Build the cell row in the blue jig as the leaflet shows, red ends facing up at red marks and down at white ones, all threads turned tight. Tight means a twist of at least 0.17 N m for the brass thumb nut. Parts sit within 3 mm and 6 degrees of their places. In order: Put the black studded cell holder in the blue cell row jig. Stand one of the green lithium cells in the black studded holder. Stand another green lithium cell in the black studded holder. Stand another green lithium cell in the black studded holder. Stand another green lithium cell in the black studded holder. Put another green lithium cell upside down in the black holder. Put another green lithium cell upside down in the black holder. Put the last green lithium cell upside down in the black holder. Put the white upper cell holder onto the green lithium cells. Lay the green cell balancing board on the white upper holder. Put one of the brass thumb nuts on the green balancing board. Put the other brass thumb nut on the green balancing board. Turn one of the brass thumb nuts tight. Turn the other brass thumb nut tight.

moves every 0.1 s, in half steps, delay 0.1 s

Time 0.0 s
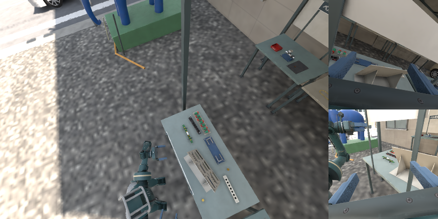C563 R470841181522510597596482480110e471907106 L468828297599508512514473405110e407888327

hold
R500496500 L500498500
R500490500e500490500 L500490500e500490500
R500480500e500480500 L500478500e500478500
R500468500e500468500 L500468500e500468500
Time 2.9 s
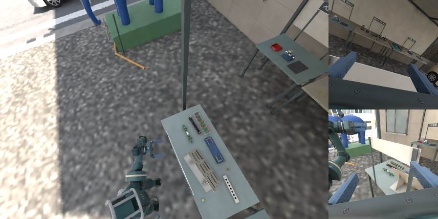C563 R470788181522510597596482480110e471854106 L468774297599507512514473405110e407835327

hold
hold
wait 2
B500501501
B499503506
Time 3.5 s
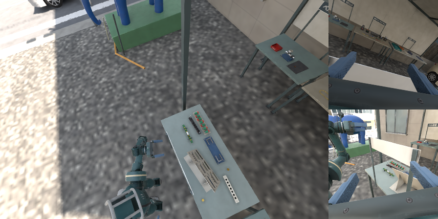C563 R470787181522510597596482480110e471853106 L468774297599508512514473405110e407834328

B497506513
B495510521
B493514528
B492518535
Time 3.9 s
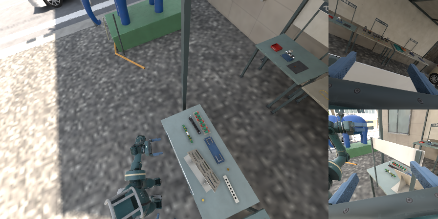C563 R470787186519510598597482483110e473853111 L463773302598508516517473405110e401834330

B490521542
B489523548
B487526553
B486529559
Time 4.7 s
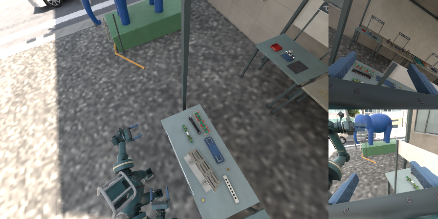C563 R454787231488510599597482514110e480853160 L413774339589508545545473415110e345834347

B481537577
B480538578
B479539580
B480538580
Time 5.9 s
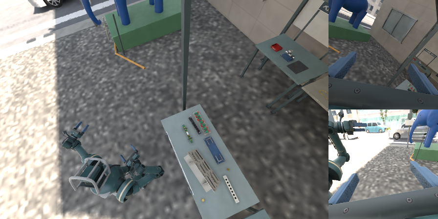C563 R380787298429510570568482571110e444853259 L280774357542508590588473462110e222834321

B488525551
B490522544
B491519538
B492515531
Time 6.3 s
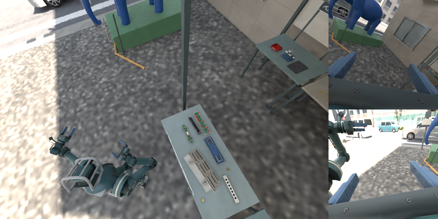C563 R357787306419510558556482581110e427853277 L250773348527507596593473475110e198834304

B494511524
B497508517
B498505509
B501502503
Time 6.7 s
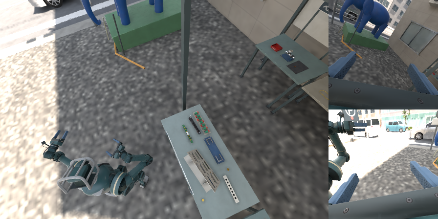C563 R346787308415510552550482585110e418853285 L236773342520507598595473483110e188834294

B505501501
B512503501
B519505502
B526507503
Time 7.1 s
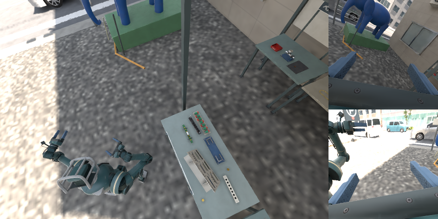C563 R346787311415510551549482585110e417853290 L235773344519507598595473483110e187834298

B532508504
B537509505
B543511505
B548512505
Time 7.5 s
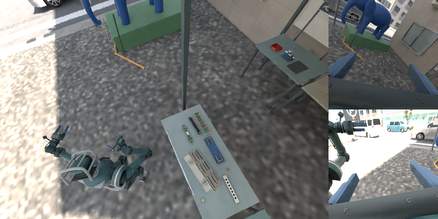C563 R345787327414510550548482586110e417853308 L234773358518507598595473485110e186834312

B553513506
B557515507
R501500502 B561516508
B564516508
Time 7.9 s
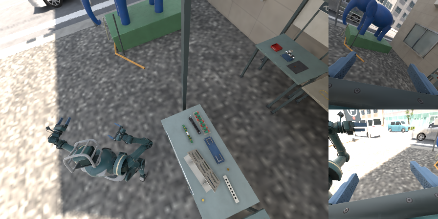C563 R344787348413510549547482587110e416853327 L232773378516507598595473486110e186834328

B568517508
B569518508
B570518508
B571518508
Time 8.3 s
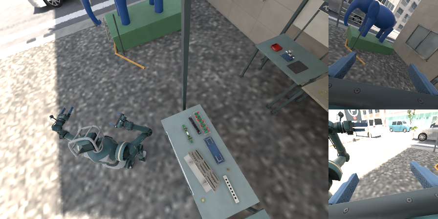C563 R342787378412510547544482588110e414853359 L229773406514508599596473489110e184834355

B572518509
B571518509
B570518508
B569518508
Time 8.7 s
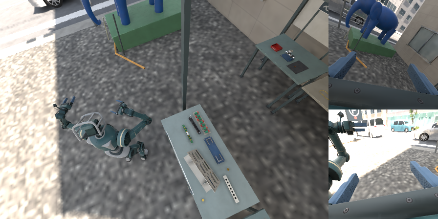C563 R339787411411510544542482589110e412853393 L226774435512508599596473491110e181834383

B567517508
B563516508
B560515507
B556514507
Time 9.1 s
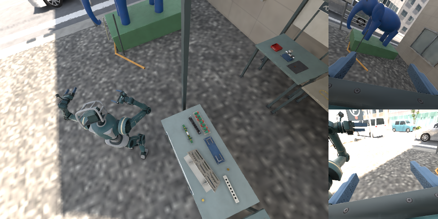C563 R335787441410510542540482590110e408853425 L221774463509508599596473493110e178834409

B551513506
B547512505
B541510505
B535509504
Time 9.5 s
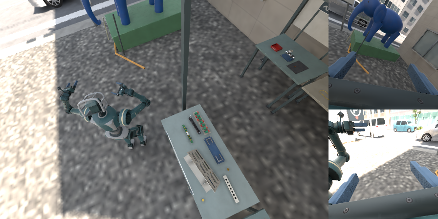C563 R331787464409510540538482591110e405853450 L217773484507508599596473495110e176834430

B529507503
B523506503
B516504502
B510503501
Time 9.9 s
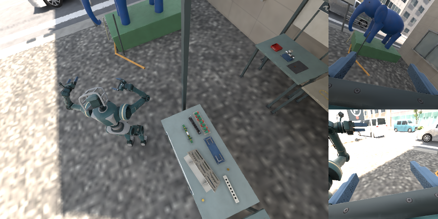C563 R329787478409510539537482591110e403853464 L215774497506508599596473496110e174834442

hold
B504500499
B509499496
B516498493
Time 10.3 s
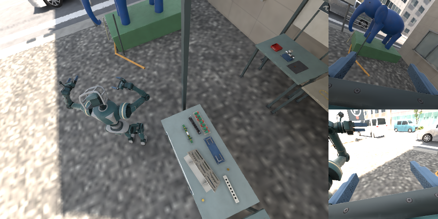C563 R329787481409510540537482591110e403853468 L215773499506507600596473496110e174834446

B522498490
B527498488
B532497486
B538497484
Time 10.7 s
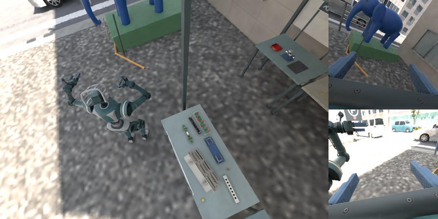C563 R333787488410510542540482590110e406853473 L219773510509508599596473493110e177834457

B543496481
B548496478
B552495476
B556495475
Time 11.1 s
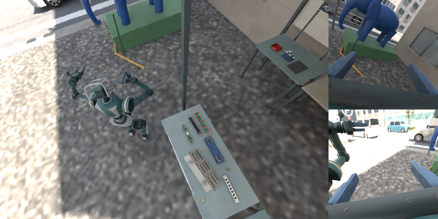C563 R342787504412510547545482588110e414853485 L229773532514507599595473488110e184834481

B560494474
B563494472
B566493471
B569493469
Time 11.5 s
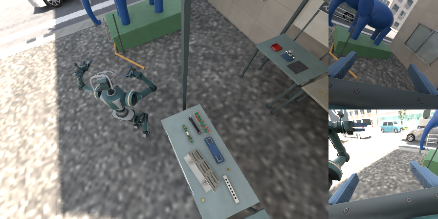C563 R356787525416510554551482584110e427853500 L246774562522508597594473481110e197834515

B571493469
B573493467
B573492467
B575492466
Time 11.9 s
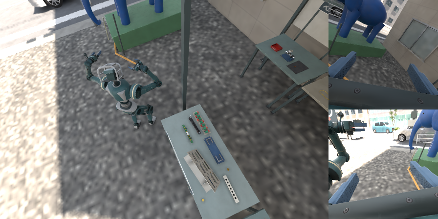C563 R374787549422510561559482579110e443853518 L268774596531508595592473472110e215834553

B576492467
B576492466
B575492467
B572493468
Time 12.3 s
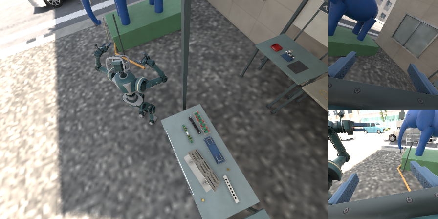C563 R397787573428510569567482572110e462853534 L296774630540508591589473463110e239834593

B572493468
B569493469
B566493470
B565494471
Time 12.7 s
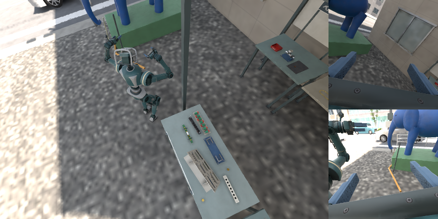C563 R423787595436510576574482565110e486853551 L329774662550508586584473454110e271834635

B561494473
B557495475
B553495476
B550495478
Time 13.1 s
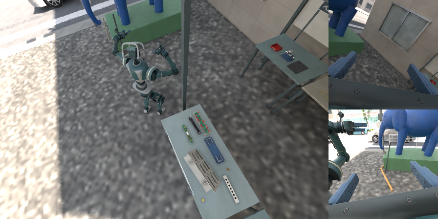C563 R442787609441510580578482560110e499853559 L353774682556508583581473448110e290834656

B544496480
B539497483
B534497485
B529497487
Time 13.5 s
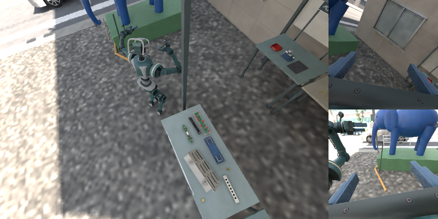C563 R459787619446510584582482555110e512853566 L375774697561508579578473443110e310834675

B523498489
B517499492
B511499495
B506500498
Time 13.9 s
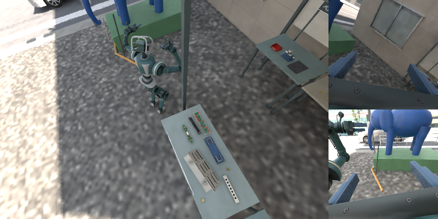C563 R468787623449510585584482552110e520853569 L386774705563508577576473441110e321834685

B503500498
B506500495
B511500489
B518501483
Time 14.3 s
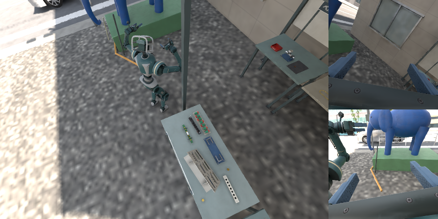C563 R470787624450510586584482551110e522853570 L389773706564507576575473440110e324834687

B524501478
B529501473
B534501468
B539501463
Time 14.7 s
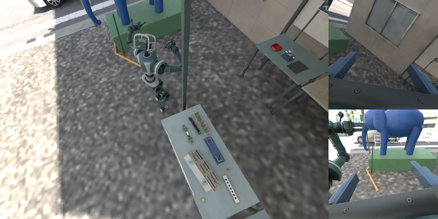C563 R479787627455510589587482546110e527853569 L403773714569508572571473435110e337834699

B544501459
B548501455
B553501450
B556500447
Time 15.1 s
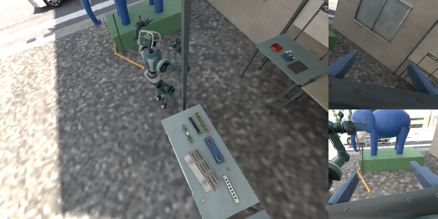C563 R497787631466510594592482535110e538853568 L432773726577507564563473427110e365834719

B560500444
B563500441
B566500437
B569500434
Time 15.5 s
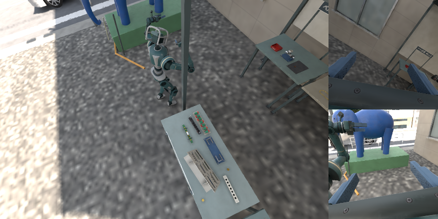C563 R523787632482510598596482519110e553853563 L475773737586508550550473418110e407834741

B571500433
B573499432
B574499430
B574499430
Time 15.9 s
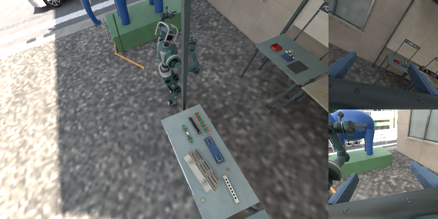C563 R553787628502510599598482500110e569853554 L527774741595508532533473410110e461834758

B576499428
B575499429
B574500430
B573500431
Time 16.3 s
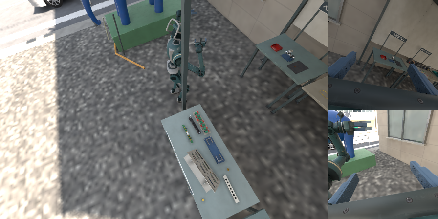C563 R588787615526510596596482476110e587853539 L589774731599508508510473404110e536834763

B574499430
B572499432
B570500434
B566500438
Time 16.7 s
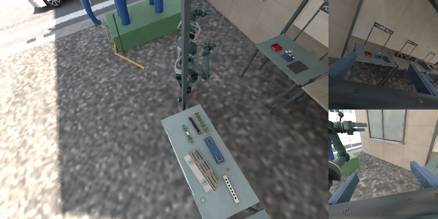C563 R611787601543510590590482460110e595853527 L634774714599508490493473404110e580834757

B564500440
B561500442
B557501446
B554501449
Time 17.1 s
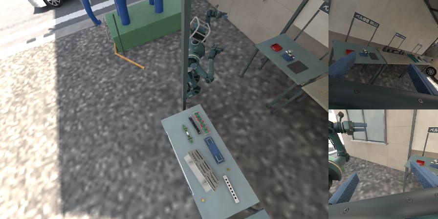C563 R634787579560510580580482443110e604853509 L678774686595508471474473407110e640834737

B550501453
B544500458
B539500463
B535501467
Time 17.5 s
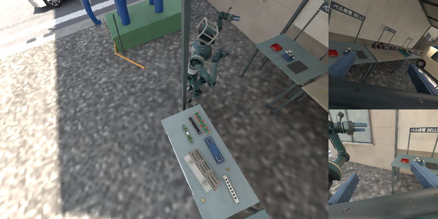C563 R646787565569510572572482433110e607853500 L703774665591508460463473411110e665834723

B530501471
B525501477
B519501483
B513501488
